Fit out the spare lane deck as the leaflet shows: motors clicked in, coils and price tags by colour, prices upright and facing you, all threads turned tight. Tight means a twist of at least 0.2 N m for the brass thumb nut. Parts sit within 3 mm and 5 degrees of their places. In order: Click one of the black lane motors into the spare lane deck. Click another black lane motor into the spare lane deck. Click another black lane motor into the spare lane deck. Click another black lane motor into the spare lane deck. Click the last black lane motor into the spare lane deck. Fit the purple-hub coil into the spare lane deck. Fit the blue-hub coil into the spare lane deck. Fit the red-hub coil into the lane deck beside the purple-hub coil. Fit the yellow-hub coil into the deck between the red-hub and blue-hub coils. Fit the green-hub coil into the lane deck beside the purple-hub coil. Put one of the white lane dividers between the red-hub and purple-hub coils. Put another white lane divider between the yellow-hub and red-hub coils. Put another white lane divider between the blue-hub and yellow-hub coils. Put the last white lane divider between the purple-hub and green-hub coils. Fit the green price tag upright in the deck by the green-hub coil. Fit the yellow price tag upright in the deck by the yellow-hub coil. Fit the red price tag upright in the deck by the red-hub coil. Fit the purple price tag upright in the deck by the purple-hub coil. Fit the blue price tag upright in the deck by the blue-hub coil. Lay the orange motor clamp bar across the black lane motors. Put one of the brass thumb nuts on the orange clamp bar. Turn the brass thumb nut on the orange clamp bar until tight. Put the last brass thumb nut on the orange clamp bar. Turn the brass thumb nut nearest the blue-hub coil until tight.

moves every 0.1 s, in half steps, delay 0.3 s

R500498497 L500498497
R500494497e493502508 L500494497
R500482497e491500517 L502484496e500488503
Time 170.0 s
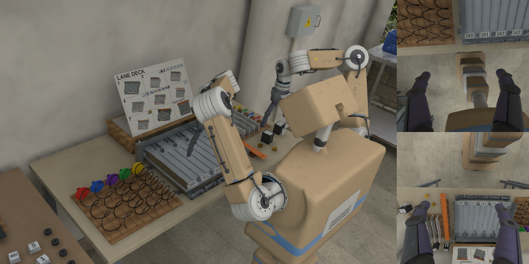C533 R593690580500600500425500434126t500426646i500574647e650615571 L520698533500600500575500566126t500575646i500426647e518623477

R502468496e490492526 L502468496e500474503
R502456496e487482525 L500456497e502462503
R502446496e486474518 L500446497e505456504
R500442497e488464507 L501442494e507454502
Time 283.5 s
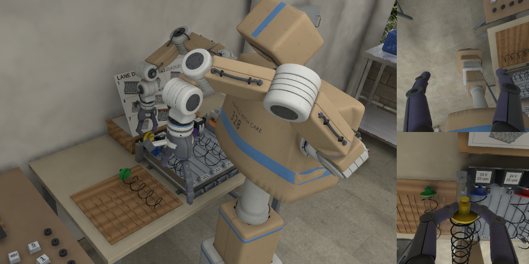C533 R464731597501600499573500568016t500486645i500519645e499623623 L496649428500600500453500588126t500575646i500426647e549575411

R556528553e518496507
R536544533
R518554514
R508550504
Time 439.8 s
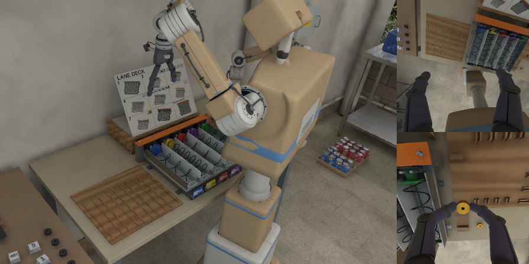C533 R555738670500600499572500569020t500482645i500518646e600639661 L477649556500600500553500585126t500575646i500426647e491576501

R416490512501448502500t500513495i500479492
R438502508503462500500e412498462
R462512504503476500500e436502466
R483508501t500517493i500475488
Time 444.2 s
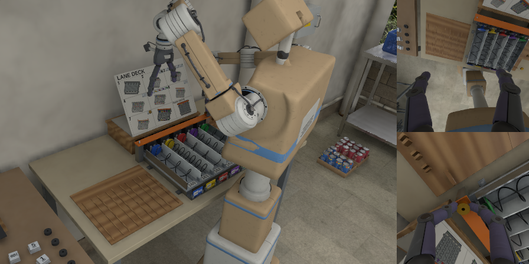C533 R531743675500600500494500400019t500483645i500518646e570652647 L477649556500600500553500585126t500575646i500426647e491576501

R496496498501620502500
R496496501501618502500
R497496502501620502500
R498496501501618502500
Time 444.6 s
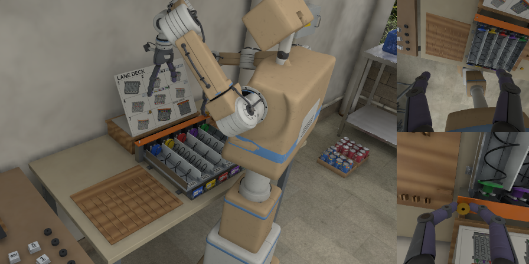C533 R531743674500600500422500437019t500483645i500518646e571653646 L477649555500600500553500585126t500575646i500426647e491576502

R500496503503620500500
R501496504503618500500
R502496503501618502500
R504496505501620502500
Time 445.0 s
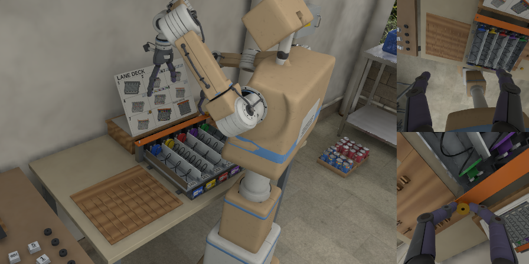C533 R530744674500600499401500515019t500482645i500518646e571655646 L477649555500600500553500585126t500575646i500426647e491576502

R505496504500620500500
R507496502502622499500
R507496502502612499500
R508496501500572500500
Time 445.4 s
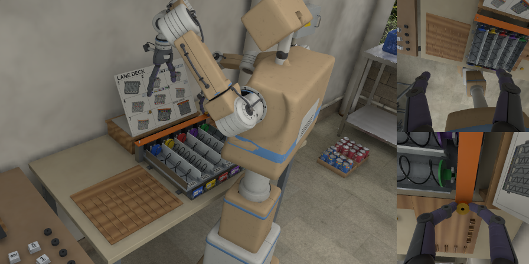C533 R529743674499600500444500583019t500482645i500517646e573657646 L477649556500600500553500585126t500575646i500426647e491576501

R509496498500530500500
R509496498
hold
Rt500523489i500468483
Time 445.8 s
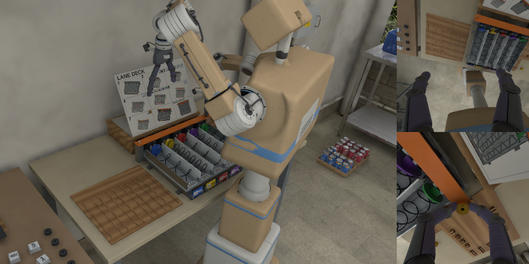C533 R529744674499600500495500600019t500482645i500517646e573658646 L477649556500600500553500585126t500575646i500426647e491576501

R509494498502494499500t500508497i500488496
R509494498502482499500t500499500i500501500
R509494498500444500500t500497500i500503500
R508494497500408500500t500497500i500504500
R508494497500386500500
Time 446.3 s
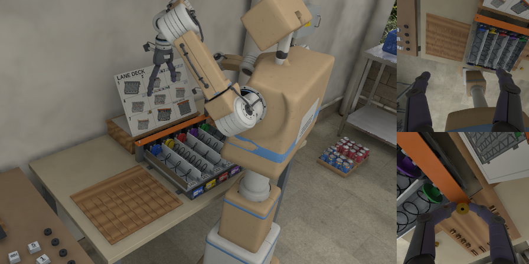C533 R529743675500600500490500599021t500480645i500518646e574658646 L477649556500600500553500585126t500575646i500426647e491575501

R502494496500382500500
R501496494500380500500
R502496493500382500500i500502500
R502494493500384500500
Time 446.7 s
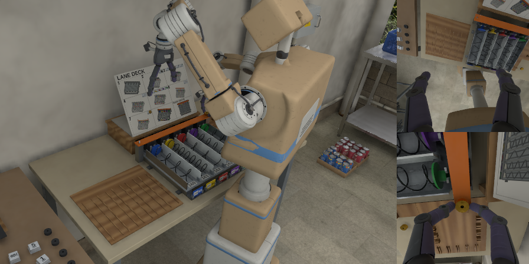C533 R530743675500600500427500568028t500477645i500521646e573656646 L477649556500600500553500585126t500575646i500426647e491576501

R504494495500382500500t500499500
R504494495500382500500i500502500
R505494494500382500500
R504494492501384502500t500499501
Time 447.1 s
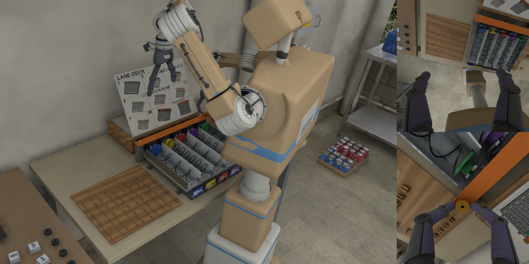C533 R530743675500600500402500481030t500476645i500523646e571654646 L477649556500600500553500585126t500575646i500426647e491576501

R504494492501386502500
R505496494500382500500i500500501
R504494495500382500500
R502494493500384500500
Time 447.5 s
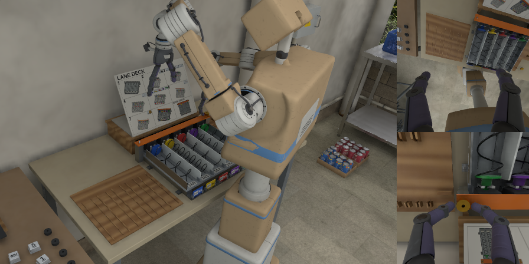C533 R530743675500600500448500415033t500475646i500524646e571653647 L477649556500600500553500585126t500575646i500426647e491576501

R502494493500384500500
R504496495500382500500
R504496495501380502500
R505496494501384502500
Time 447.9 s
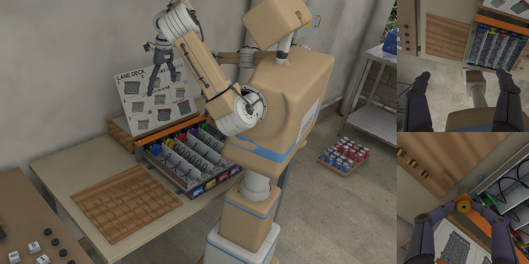C533 R530743675500600499517499401033t500475646i500524647e569651646 L477649556500600500553500585126t500575646i500426647e491576501

R505494494501382502500
R504494495500382500500
R504494492500382500500
R502494493501384502500e496482508
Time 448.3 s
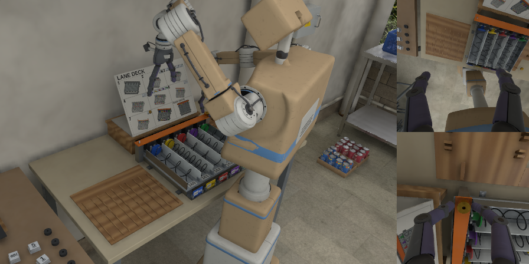C533 R530743675500600500585500447033t500475646i500524647e570650648 L477649556500600500553500585126t500575646i500426647e491576501

R505496494501392502500
R506496495500432500500
R504496495500474500500
hold
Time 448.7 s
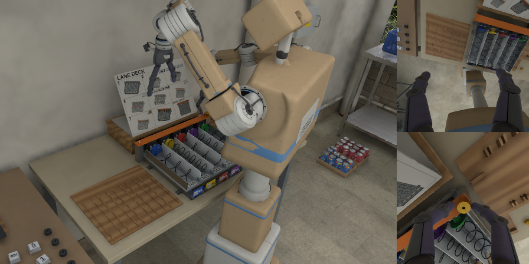C533 R530743675500600500596500526033t500475646i500524647e570646649 L477649556500600500553500585126t500575646i500426647e491576501

hold
R504494495502504499500t500506500i500494500
R505494496502510499500
R504494495500518500500t500506500i500494500
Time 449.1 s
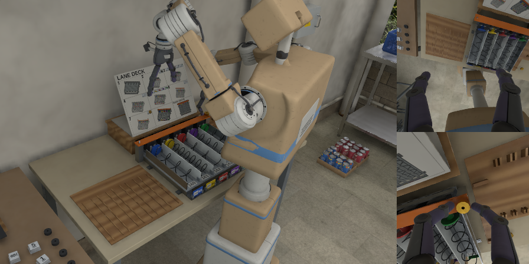C533 R530743675500600500593500537033t500475646i500524647e570646649 L477649556500600500553500585126t500575646i500426647e491576501

R504496495500532500500t500501500i500494500
R504496495500564500500t500504498i500494498
R504496495501596502500t500509496i500487495
R504496495501612502500t500514495i500481492
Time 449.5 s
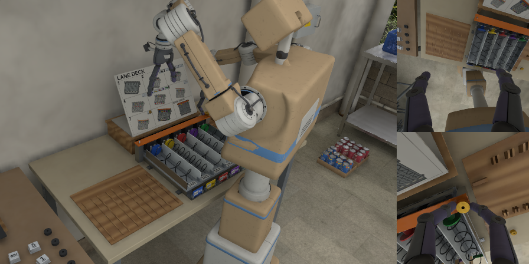C533 R530743675500600500597500525024t500480647i500520648e570646649 L477649556500600500553500585126t500575646i500426647e491576501

R502496493500618500500
R502494493500618500500t500514495i500480492
R501494492500620500500t500512495
R499494493500618500500
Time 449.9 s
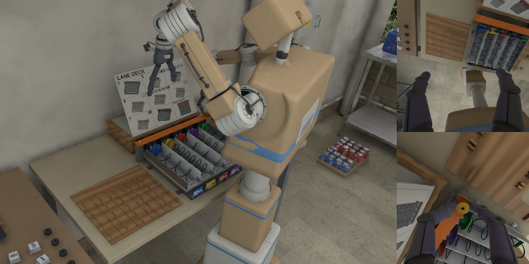C533 R530743675500600500589500454021t500482646i500519647e571649649 L477649556500600500553500585126t500575646i500426647e491576501

R499494493500618500500
R499494493501618502500
R499494496501618502500
R499494496501616502500
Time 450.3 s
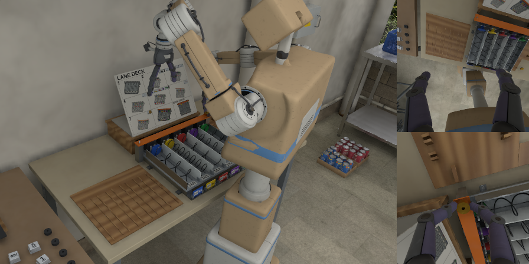C533 R531743675500600500523500403021t500482646i500519647e570651647 L477649556500600500553500585126t500575646i500426647e491576501

R499494496500618500500
R498494497501620502500
R499494498501620502500
R499494498501618502500
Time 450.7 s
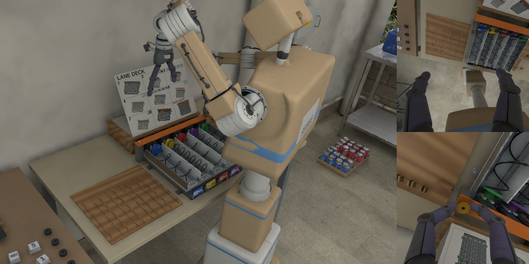C533 R531743674500600500444500417021t500482646i500519647e571653647 L477649556500600500553500585126t500575646i500426647e491576501

R500494500500618500500
R500494500503618500500
R502494499503620500500
R503494500503622500500
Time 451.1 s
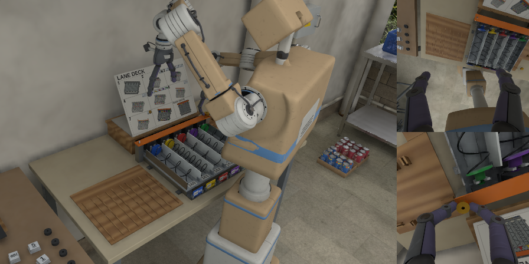C533 R530743674500600499401500486021t500481646i500519647e571654646 L477649556500600500553500585126t500575646i500426647e491576501

R504494502501618502500
R503494500501618502500
R504494499500620500500
R504494499502622499500
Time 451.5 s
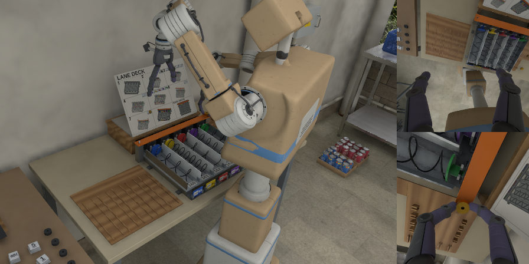C533 R530743674500600500424500565021t500481646i500518647e572656646 L477649556500600500553500585126t500575646i500426647e491576501

R506494498502612499500
R506494498502572499500
R506494498501528502500
hold
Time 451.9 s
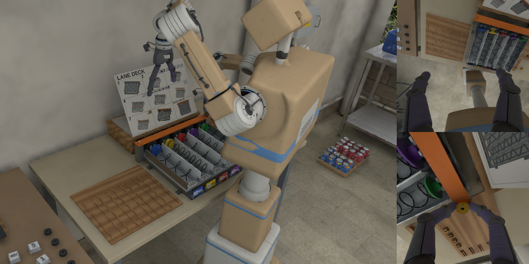C533 R530743674500600500497500600021t500481646i500518647e573658646 L477649556500600500553500585126t500575646i500426647e491576501

hold
R506494498502494499500t500510497i500486495
R506494498502480499500t500503499i500495498
R505494496502442499500t500499500i500501500
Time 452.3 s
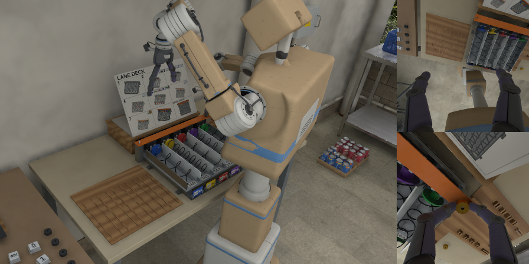C533 R530743675499600500509500600021t500481646i500518647e574659646 L477649556500600500553500585126t500575646i500426647e491576501

R505494496502404499500t500497500i500503500
R505494496500382500500t500496500i500505500
R502494496500376500500
R502494496500378500500i500504500
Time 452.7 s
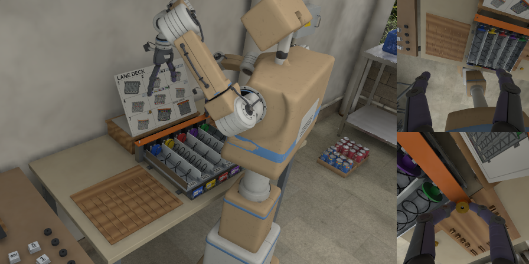C533 R530743675500600500474500596025t500478646i500519647e574658646 L477649556500600500553500585126t500575646i500426647e491576501

R502494493500380500500 L501498494
R504494495500380500500
R505496494500380500500
R504496495500378500500
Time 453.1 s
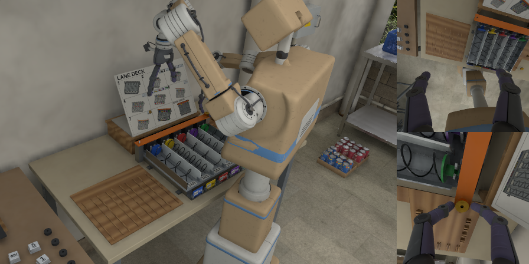C533 R530743675500600500409500542032t500475646i500524647e572655646 L477649556500600500553500585126t500575646i500426647e491576501

R504494495500380500500
R502494493500380500500
R504494492500380500500
R504496492500378500500
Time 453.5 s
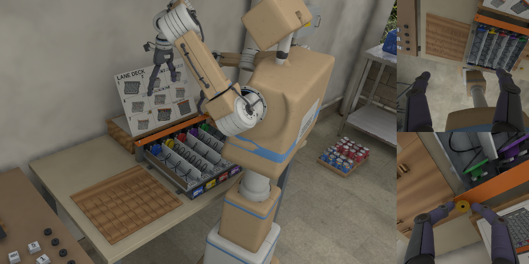C533 R530743675500600500409500459033t500475646i500524647e571654646 L477649556500600500553500585126t500575646i500426647e491576501

R505496494500378500500
R504494495501378502500
R504494495501382502500
R505494494500380500500
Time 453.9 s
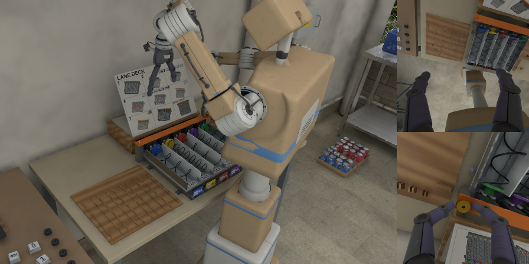C533 R530744675500600500472500404033t500475646i500524647e570652646 L477649556500600500553500585126t500575646i500426647e491576501

R502494493500380500500
R502494493500380500500
R505496494500380500500
R504496495500380500500
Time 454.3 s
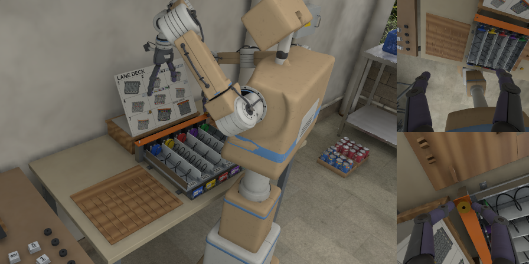C533 R530743675500600500553500415033t500475646i500524647e570651647 L477649556500600500553500585126t500575646i500426647e491576501

R504496495501380502500
R504494495501380502500
R505496494500388500500
R504494495500428500500
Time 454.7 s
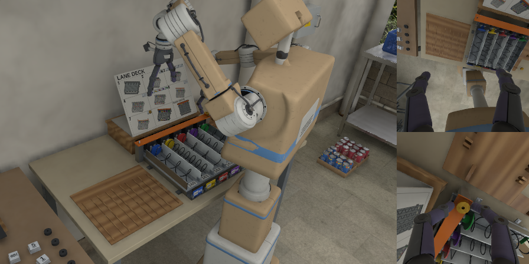C533 R530743675500600500599500485033t500475646i500524647e570649648 L477649556500600500553500585126t500575646i500426647e491576501

hold
hold
hold
R504496495500504500500t500505500i500495500
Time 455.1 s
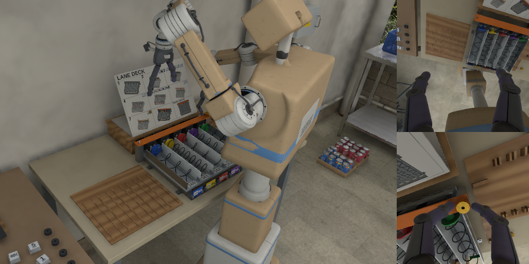C533 R530743675500600500593500538033t500475646i500524647e570647649 L477649556500600500553500585126t500575646i500426647e491576501

R504496495500508500500
R502496493500518500500t500505500i500495500
R504496495500532500500t500505500i500495500
R504496495500564500500t500503499i500496499
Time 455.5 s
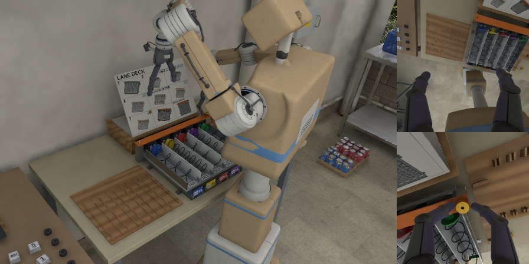C533 R530743675500600500594500534026t500479646i500521647e570647649 L477649556500600500553500585126t500575646i500426647e491576501

R504496495502596499500t500507497i500489496
R505496494502616499500t500511495i500482493
R502494493500620500500t500513495i500480492
R502494493501622502500i500480492
